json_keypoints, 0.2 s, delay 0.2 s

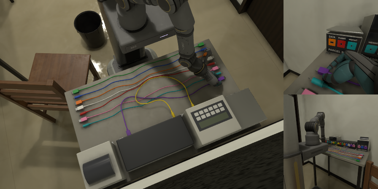R 456 281 11, 0 67 -74, 100 0 0, 5, tips 14 26 104, 14 50 105, 6 37 56. Base. Camera 732 -175 974, -34 9 -94, 37 93 -5
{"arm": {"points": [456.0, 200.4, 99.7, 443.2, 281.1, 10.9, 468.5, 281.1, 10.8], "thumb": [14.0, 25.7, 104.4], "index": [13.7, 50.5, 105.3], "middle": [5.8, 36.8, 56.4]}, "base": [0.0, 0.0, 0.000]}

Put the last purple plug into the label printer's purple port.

{"arm": {"points": [454.4, 195.9, 123.7, 450.3, 277.0, 34.8, 470.2, 275.5, 34.7], "thumb": [14.3, 43.7, 98.1], "index": [16.5, 32.4, 98.3], "middle": [5.8, 37.8, 52.8]}, "base": [0.1, 0.1, 0.000]}
